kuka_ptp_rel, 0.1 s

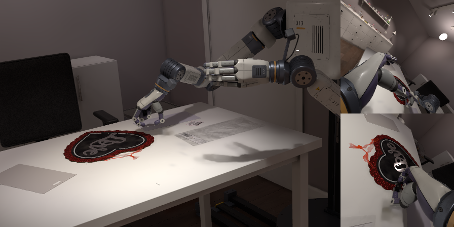R joints 44 32 -37 89 20 -87 51, 659 -276 40, 0 0 -100, 91 -41 0, 20, tips 17 22 107, 17 70 108, 6 45 64, -10 42 58, -22 42 52. L joints 25 22 -10 115 58 -42 63, 596 91 289, 23 -97 -7, -96 -22 -17, 96, tips 15 12 123, 21 -106 124, 4 -106 125, -13 -107 122, -28 -104 102. Torso joints 584. Camera 1342 1088 521, -47 -84 -28, -85 51 -9

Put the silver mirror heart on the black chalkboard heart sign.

R: PTP_REL {A1 2.22, A2 -2.23, A3 -0.84, A4 -5.74, A5 0.16, A6 3.35, A7 -2.92}
R: GRIP(5.4)
L: PTP_REL {A1 -0.02, A2 0.00, A3 0.01, A4 0.05, A5 -0.02, A6 -0.01, A7 0.02}
